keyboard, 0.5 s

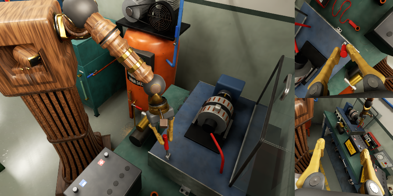R -558 450 410, 89 39 22, 34 -26 -91, 100. L 68 580 379, 21 92 -34, -92 6 -39, 16. Camera 1712, 0 70 71, 100 -1 0

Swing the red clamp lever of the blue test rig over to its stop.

L> a18 f8 w11 i2 q10 l5 x16
